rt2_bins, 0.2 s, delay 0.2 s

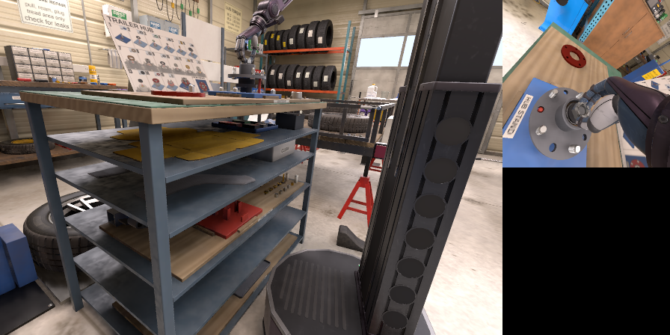R 440 -169 1002, -1 0 -100, 57 82 0, 21, tips 10 22 104, 20 56 105, 5 55 104, -8 34 48, -18 34 44. Base. Camera 131 707 891, 28 -91 -30, -95 -31 5

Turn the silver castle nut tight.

0 128 128 128 127 128 63 235 128 125 128 128 129 128 128 129 128 128 128 128 128 128 128 128 128 128
